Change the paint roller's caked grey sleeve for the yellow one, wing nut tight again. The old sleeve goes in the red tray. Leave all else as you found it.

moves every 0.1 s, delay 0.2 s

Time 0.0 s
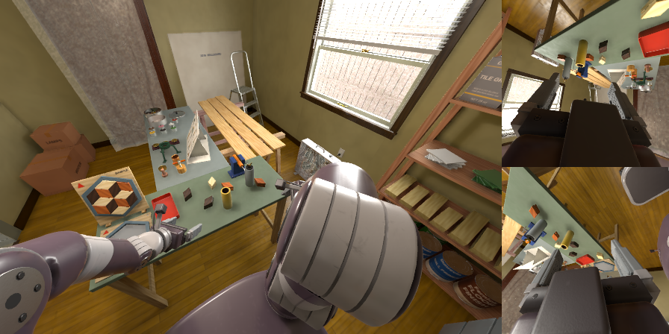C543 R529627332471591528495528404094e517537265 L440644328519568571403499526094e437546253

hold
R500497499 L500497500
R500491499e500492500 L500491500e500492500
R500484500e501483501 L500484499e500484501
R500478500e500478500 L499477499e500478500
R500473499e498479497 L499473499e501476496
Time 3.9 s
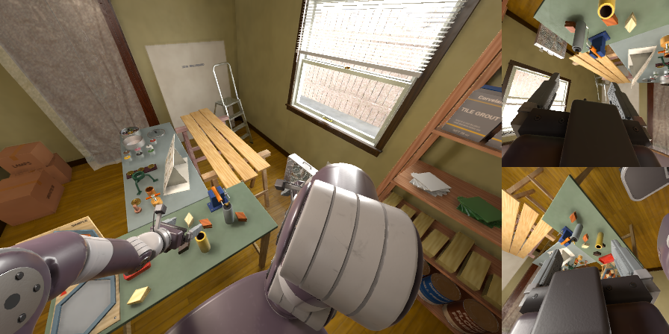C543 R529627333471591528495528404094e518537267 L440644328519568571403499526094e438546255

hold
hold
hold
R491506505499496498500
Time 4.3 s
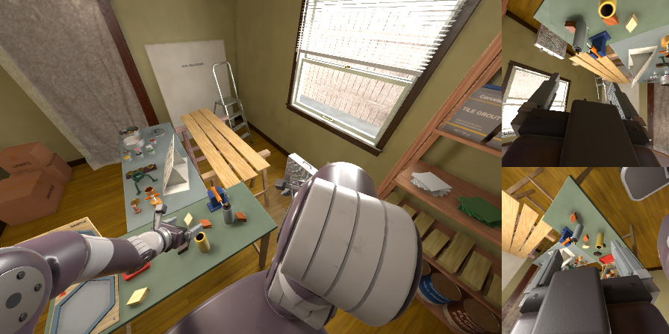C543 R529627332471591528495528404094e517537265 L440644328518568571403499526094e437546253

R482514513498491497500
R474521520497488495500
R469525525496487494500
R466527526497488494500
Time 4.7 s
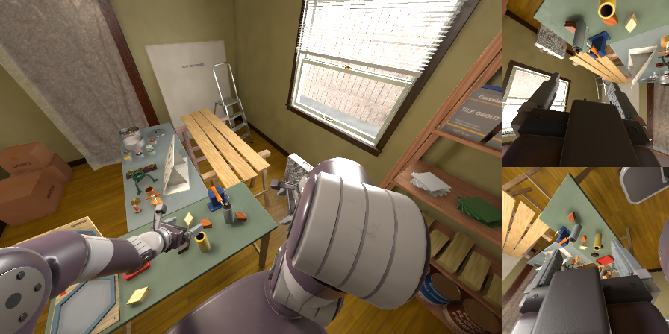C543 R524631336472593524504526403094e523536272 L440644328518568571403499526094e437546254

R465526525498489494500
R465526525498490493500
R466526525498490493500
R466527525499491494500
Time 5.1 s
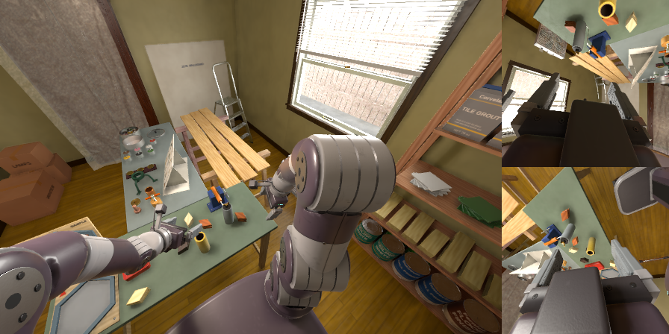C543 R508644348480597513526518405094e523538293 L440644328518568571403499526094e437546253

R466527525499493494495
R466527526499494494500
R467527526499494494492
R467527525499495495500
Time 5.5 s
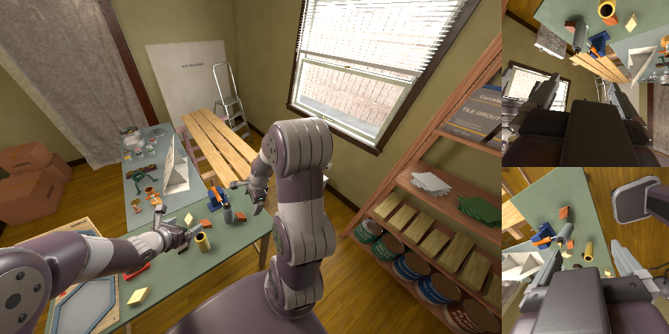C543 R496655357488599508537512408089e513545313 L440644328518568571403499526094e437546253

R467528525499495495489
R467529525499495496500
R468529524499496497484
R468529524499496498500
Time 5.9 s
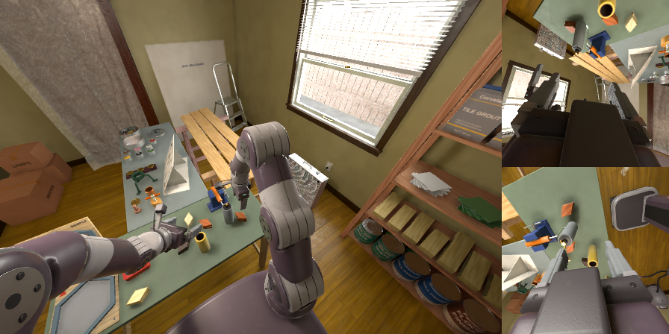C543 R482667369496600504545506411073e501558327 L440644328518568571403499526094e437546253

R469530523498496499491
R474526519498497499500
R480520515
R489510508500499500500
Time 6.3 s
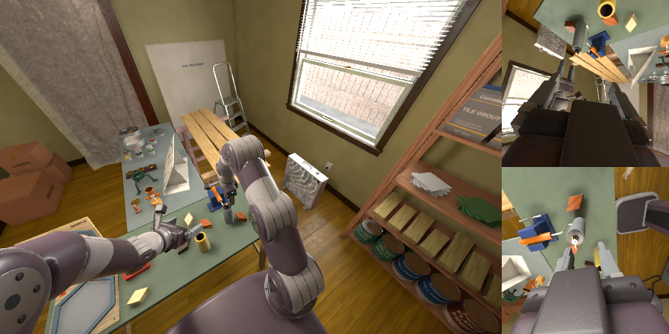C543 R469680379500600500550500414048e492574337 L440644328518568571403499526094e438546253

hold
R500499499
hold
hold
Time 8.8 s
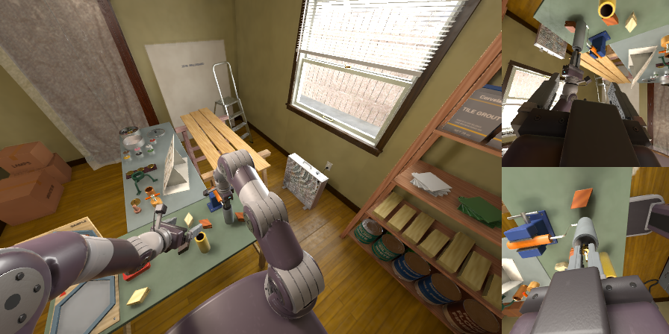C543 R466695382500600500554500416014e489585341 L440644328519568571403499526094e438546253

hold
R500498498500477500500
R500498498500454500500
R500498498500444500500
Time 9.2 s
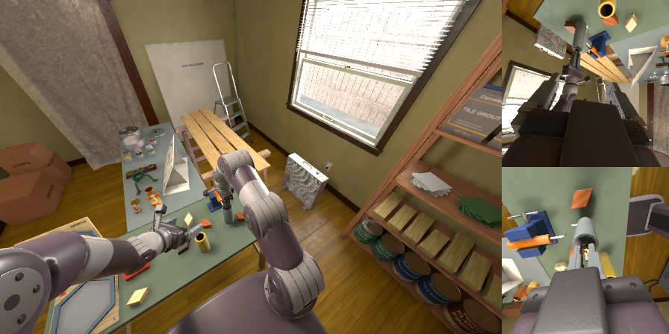C543 R466695382500600500564500423014e489585341 L440644327519568571403499526094e438546252

R500498498500444500500
R500498498500444500500
R500498498501448500530
R500498498501467500500
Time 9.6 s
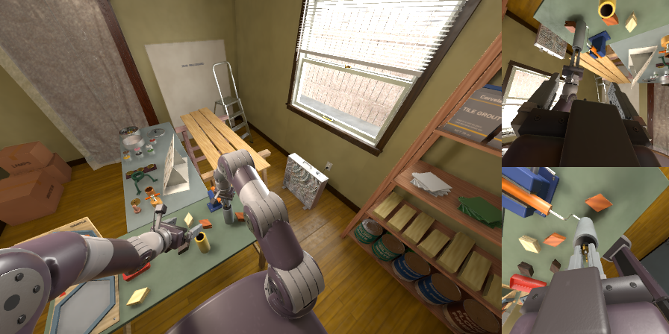C543 R466695382500600500600500495014e489585341 L440644327519568571403499526094e438546252

R500498499500488500500
hold
R501500500
R506500501
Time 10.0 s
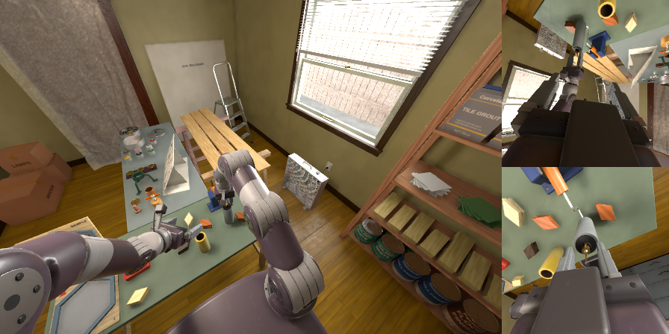C543 R466694382500600500597501525044e489585342 L440644328519568571403499526094e438546253

R510499500
R510499491500502500500
R509499482500503500500
R512499484500504500500
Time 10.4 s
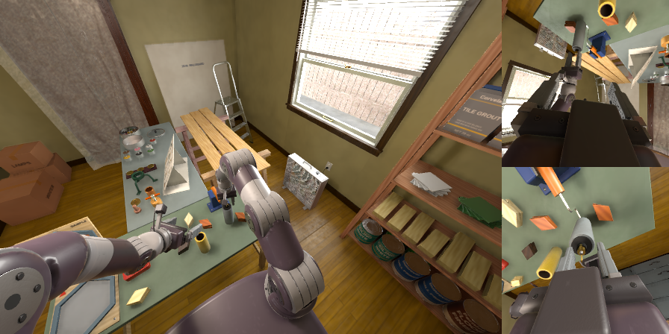C543 R469694381499600500597501523044e491584341 L440644327519568571403499526094e438546252

R515499492500504500500
R516499500500504499500
R515499506500504499500
R510499512500504500500
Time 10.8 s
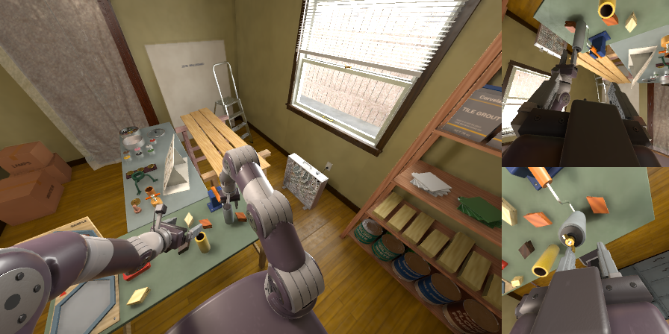C543 R475694378500600500599500517044e493581341 L440644328519568571403499526094e438546253

R503499518500504500500
R498499521500504500500
R496499521500504500500
R491499514501504500500
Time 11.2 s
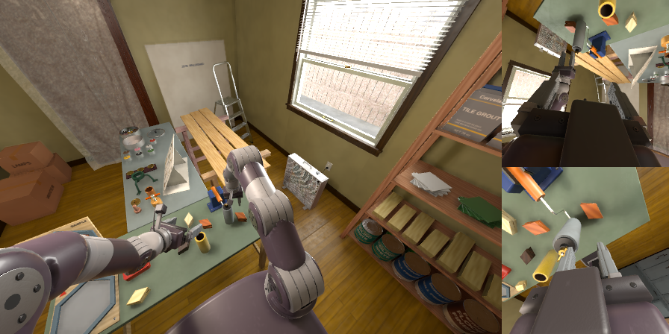C543 R476694386500600499599501511044e495584344 L440644328518568571403499526094e437546253

R486499505501504500500
R483498498501504500500
R484498492500504500500
R490499484500504500500
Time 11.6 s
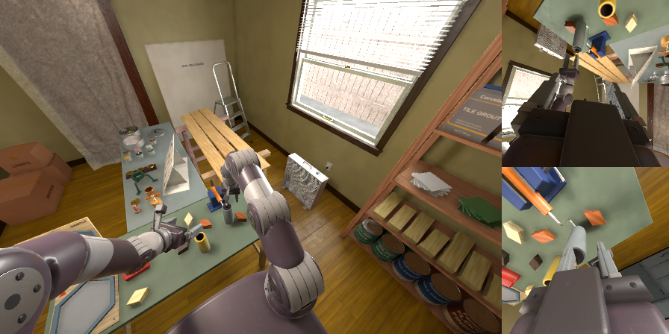C543 R470694388500600500600500505043e492587344 L440644327518568571403499526094e437546253

R496499478500504500500
R500499474500504500500
R502499474500504500500
R508499481500504501500
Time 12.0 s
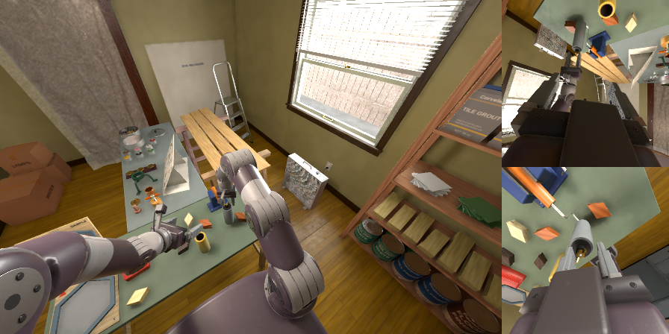C543 R469694381500600500600500500044e490584341 L440644327519568571403499526094e438546252

R514499489500504500500
R517499497499504500500
R516500502499504500500
R512500510500504500500
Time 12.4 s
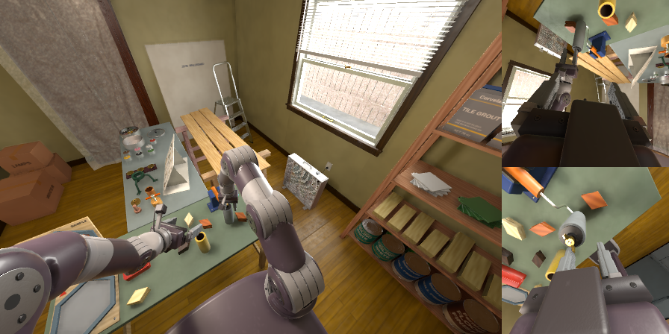C543 R473694376500600500600500494044e492580340 L440644328519568571403499526094e438546253

R507499517500504500500
R504498521500504500500
R501499521500504500500
R495499516500504500500
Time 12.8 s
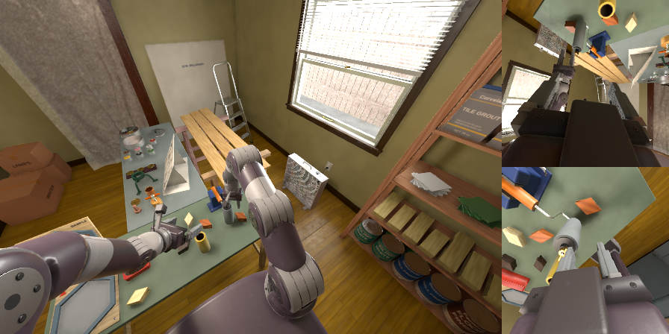C543 R476694383499600500599501488044e495583343 L440644328519568571403499526094e437546253

R488499509501504500500
R484498502501504500500
R483498496501504500500
R487499487500504500500
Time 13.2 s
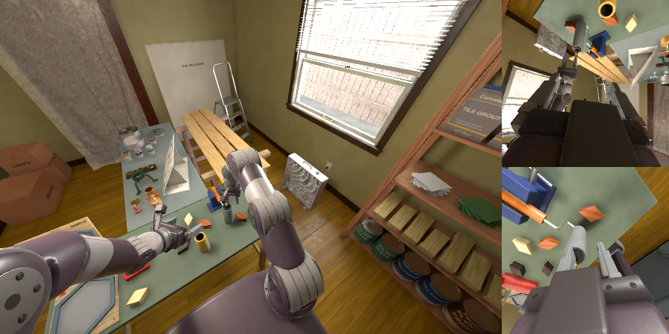C543 R472694387500600500598500482043e493586344 L440644328518568571403499526094e437546253

R491499481500503500500
R496500485500502500500
R499499493
R500499497
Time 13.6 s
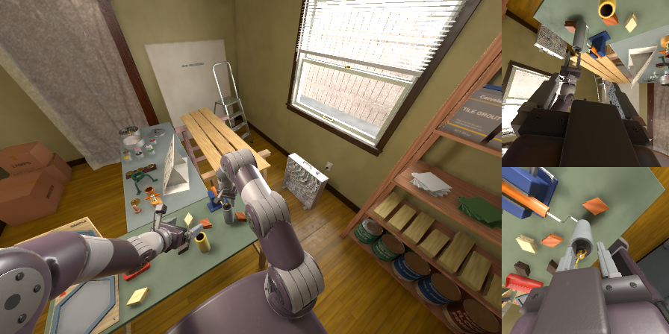C543 R469694382500600500597500477044e490584341 L440644328519568571403499526094e438546253

hold
hold
R499499489500502500500 L501501500499497497500
R498499480500503500500 L502504500498493493500
R503499481500504500500 L503506500497489490500
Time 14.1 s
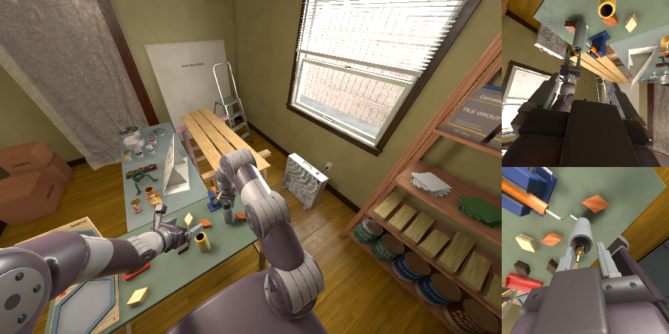C543 R468694381500600500597500477044e490584341 L440645328519568571403500526094e437546253

R510499486500504500500 L504507500496487488500
R515499492500504500500 L505507501496486488500
R517499498500504500500 L505507502496486488500
R515499507500504500500 L505508502496486487500
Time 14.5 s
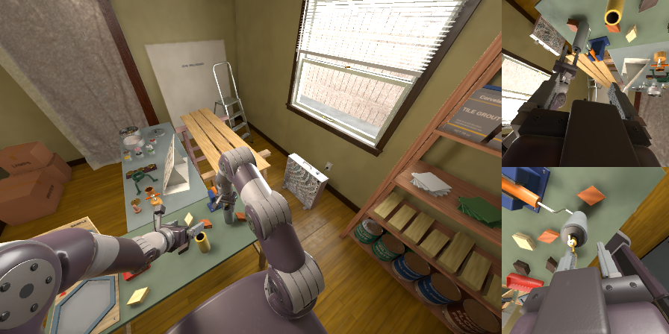C543 R471694375500600500596500472044e491580339 L442647329518569570402516509094e438547256

R511499515500504500500 L505507502497486487500
R509499520500504500500 L504507502497486487500
R506499521500504500500 L504508502497486488500
R499499517500504500500 L504508502496486488500
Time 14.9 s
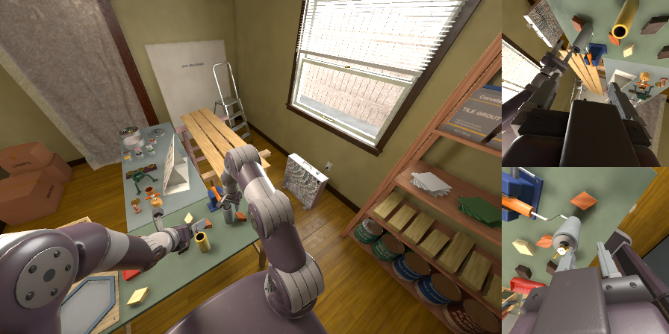C543 R476694379500600500594500466044e495581342 L443651330516570570407535487094e438549261

R491499511500504500500 L504507501496486488500
R485499505501504500500 L504506501497486488500
R483498500501504500500 L504507500497486487500
R484498491501504500500 L503507501497486487500
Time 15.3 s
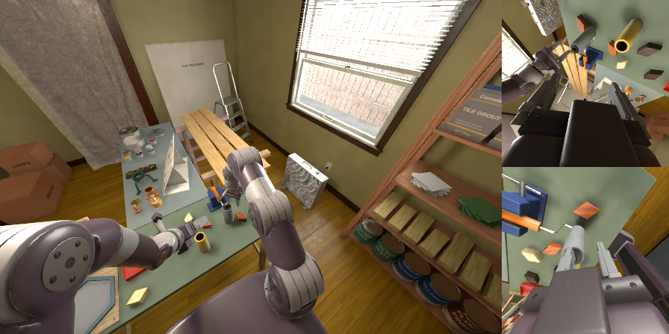C543 R473694385500600500591500460043e493585343 L445655331514571569422551464094e439551264

R486499482500504500500 L503507501497485488500
R488499477500504500500 L504507501497485488500
R491499476500504500500 L504507501498486488500
R499498480500504500500 L504508501498486488500
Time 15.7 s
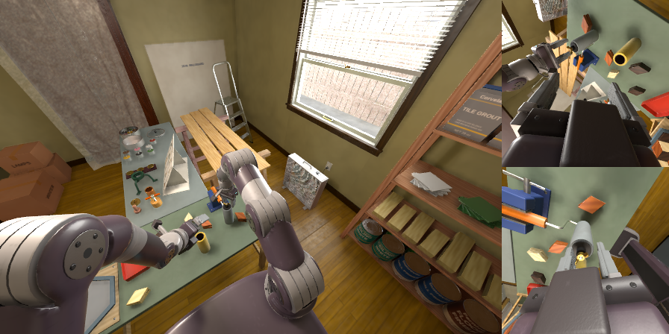C543 R467694380500600500589500454044e489583340 L447658332513572569443562446094e441553267

R507499483500504500500 L504507501498486488500
R514500489500504501500 L504508501497485488500
R517500494499504500500 L504508501497485488500
R516499503499504500500 L505507501497486487500
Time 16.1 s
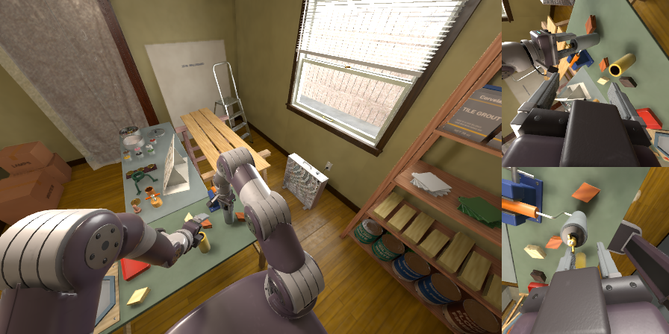C543 R469694374500600501586501449044e490580338 L448661334512572569465568435094e443555271

R514498513500504500500 L505507501498486488500
R513499517500503500500 L504508502498485488500
R511499518500503500500 L504508502498486488497
R503500516500504500500 L504507502498486488500
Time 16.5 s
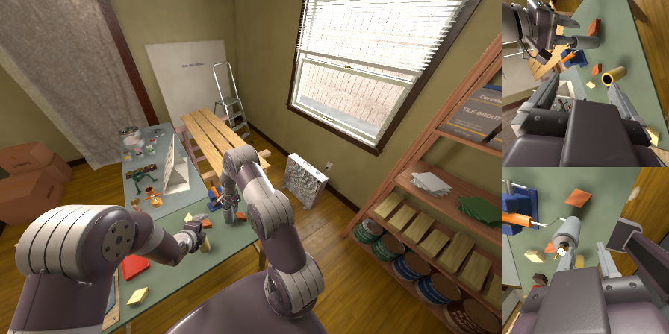C543 R475694377499600500583500445044e494580341 L450665335510573568493569428094e444558275

R494499513501505500500 L504508501498485488500
R487498509501504499500 L503508501498485487500
R483498504501504500500 L503508501498486487496
R482499494500504500500 L503508501498486488500
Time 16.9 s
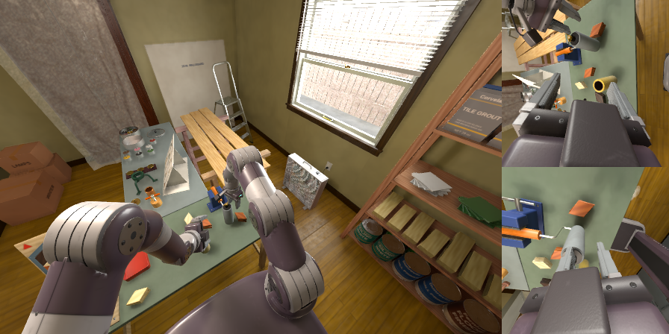C543 R475694383499600500580500440043e493584342 L451669336509573568522565427091e446561278

R483499488500505500500 L504508501498486488500
R486499492500510500500 L504508501499486488500
R489499500500518501488 L504508501499485487494
R494499502500531501500 L504509501498485487500
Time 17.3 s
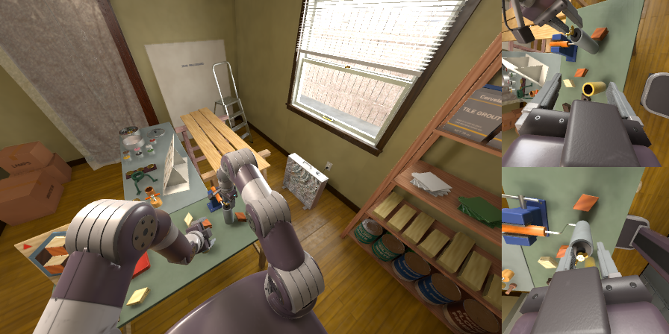C543 R468694381500600500575500434044e489585341 L453673337508574567548556433087e447564281

R498499500500538500469 L504509501498486487496
R500499499500526500500 L504509501498486488500
R501499499500507500500 L504509501498486487494
R501499499500483500500 L504510501498486487500
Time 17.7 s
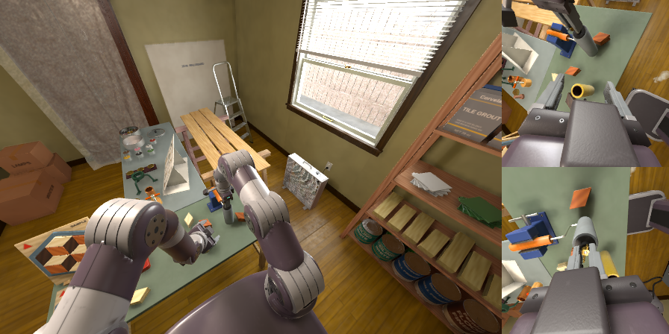C543 R466694382500600500540500408013e489585341 L455677338508574567572542445077e449568284

R500499499500463500500 L504510501498486487494
R500499499501454500500 L505510501498486487500
R500499499501453500500 L505510502498486487495
R500499499501453500500 L504510502498486487500
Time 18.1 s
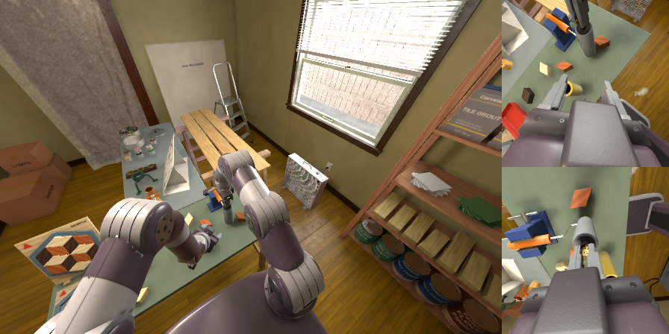C543 R466694382500600500573500432013e489586341 L457682340508575566590522463065e451572287

R500498499500456500500 L503509501499487487496
R500496499500472500500 L503508500499489489500
R500495499 L502506500499491492500
R500496499 L501503499499495496500
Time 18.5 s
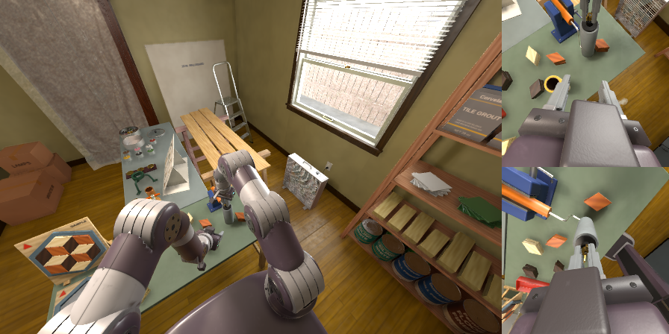C543 R466694382499600500598500481013e489585341 L458686341510575566598506479056e451576289

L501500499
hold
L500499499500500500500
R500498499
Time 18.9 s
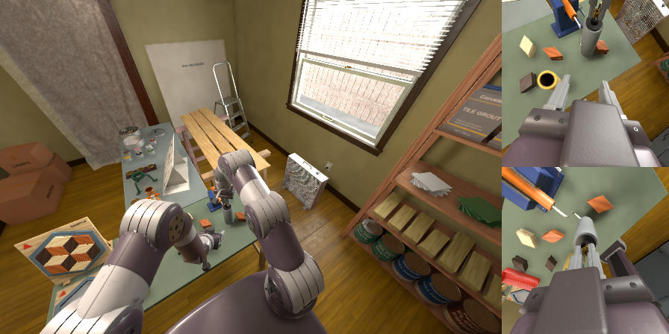C543 R466693382499600500599501485013e489585341 L459688341510575565599500485056e452577290

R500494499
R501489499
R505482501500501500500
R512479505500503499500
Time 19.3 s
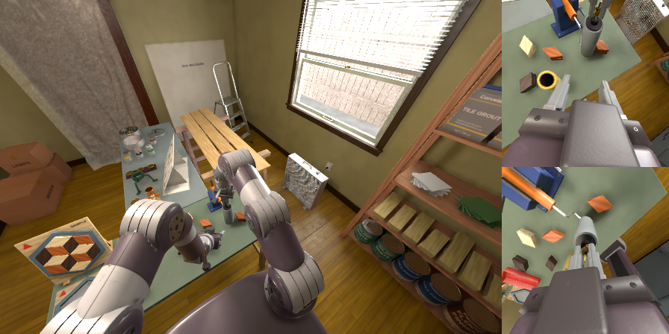C543 R466690382499600500599501484014e490583340 L459688341510575565599500485056e452577290

R525484512500507499500
R536493518500510500500
R542497522500511500500
R543499523500511500500 L501499501
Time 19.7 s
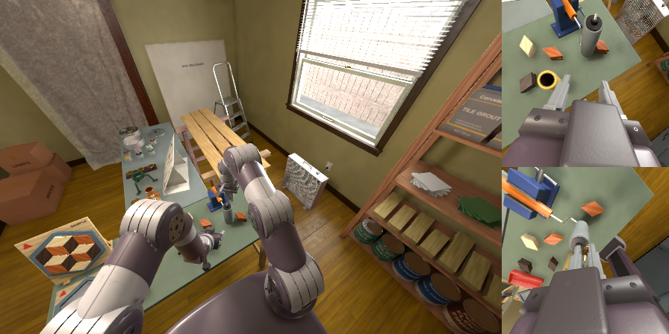C543 R476685388499600500597501475013e497579342 L459687341510575565599500485056e452577290

R543499523501511500500 L502500511
R542498521501511499500 L504501524500500500496
R542498522500511499500 L506501536
R541498521500510499500 L507501544500500500493
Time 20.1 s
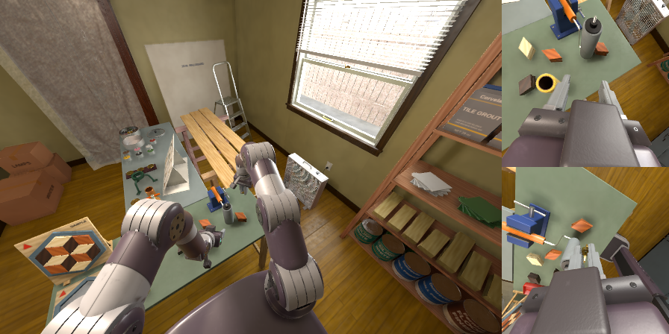C543 R494684398499600500592501460013e507582346 L460688347509575565599500485056e452578291

R536498518501509499500 L508501548
R527499513501507500500 L509500547
R514498506 L507500540
R504498500500501499500 L505499530501501499500
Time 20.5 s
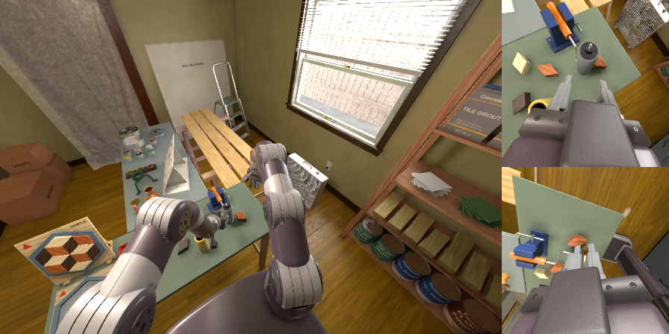C543 R510684406499600500585501447013e516585350 L463689369509576565599501486049e453584297

L502499515
L500498504500500500497
L500498499500500500497
R500499499
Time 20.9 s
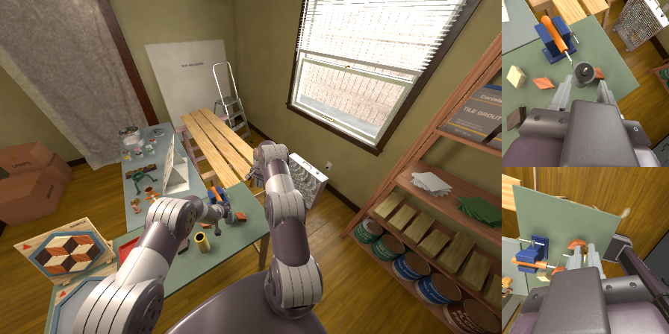C543 R510684406500600500585500447013e516586350 L464689376510575565599500485046e453588299

hold
hold
hold
hold
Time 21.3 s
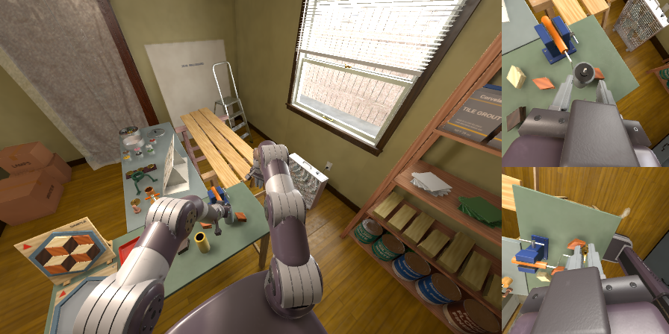C543 R510684406500600500585500447013e516586350 L464689376510575565599500485046e453588299

hold
R500498498 L499498498
R499498498 L499498497
R499498498
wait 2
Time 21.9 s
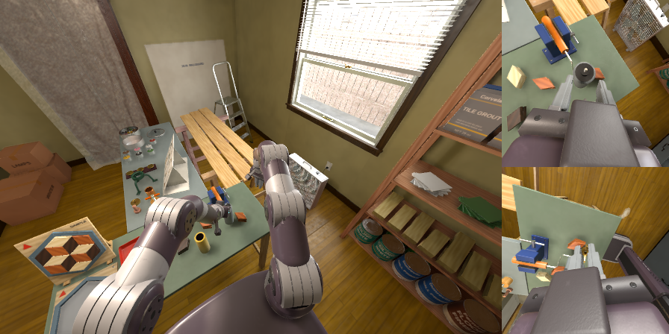C543 R510684406500600500585500447013e516586350 L464689375510576565599500485046e453588299

L501502506
L501505514500499500497
L502509521
L502510523501500500491
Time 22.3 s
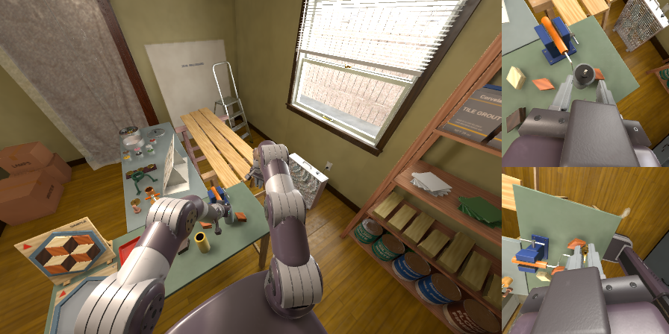C543 R510684406500600500585500447013e516586350 L464690379510576565599500485043e453591301

L501509516
L500505508
L500502502
hold
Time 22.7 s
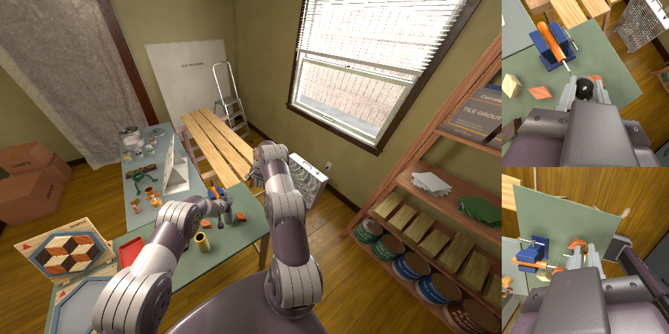C543 R510684406500600500585500447013e516586350 L465694386509575565599500485034e454598303

hold
L500499499500500500466
hold
hold
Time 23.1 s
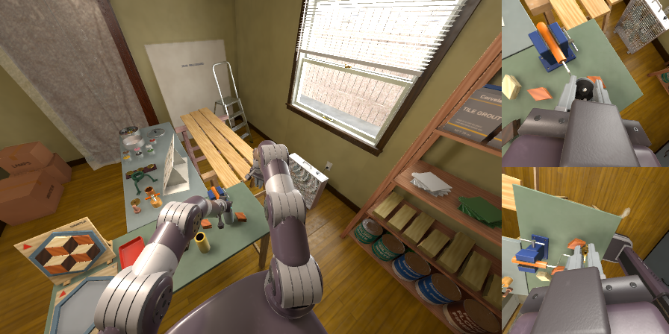C543 R510684406500600500585500447013e516586350 L465694386509575565599500485022e454599304

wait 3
L500490498
L500481498
L500470499
R500498497 L501465496
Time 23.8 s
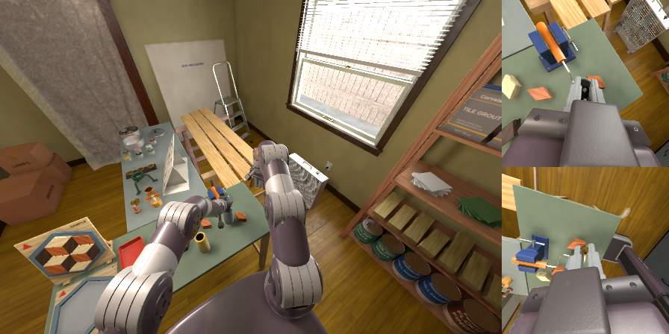C543 R510684406500600500585500447013e516586350 L465693386509575565599500485018e454596303

L507467486500501500500
L514479474500503500500
L520496466500505500500
L522515462500506500500
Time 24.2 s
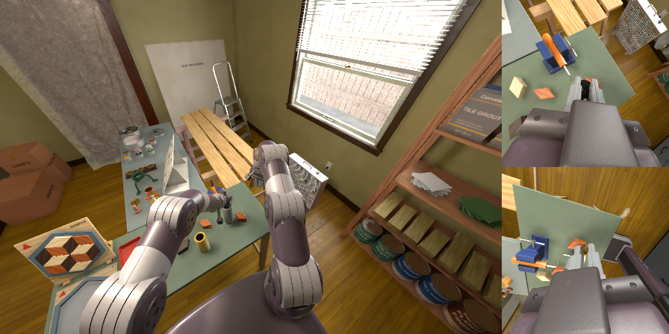C543 R510684406500600500585500447013e516586350 L468679381511575565599500484018e455584298

L518534469500505500500
L510546480500503500500
L505553488
L503554492500501500500
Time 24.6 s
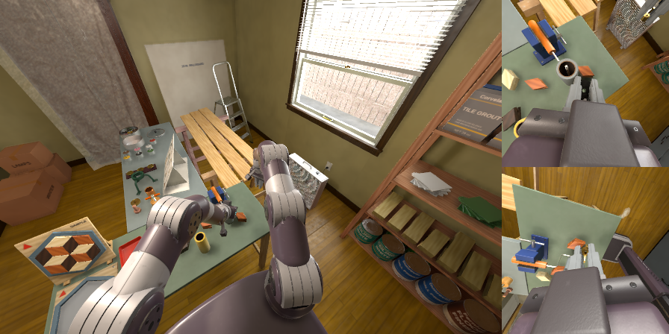C543 R510684406500600500585500447013e516586350 L475692369515575564597500477018e459589298

L502555492500501500500
L502555492500501500500
L502554493
L501553494
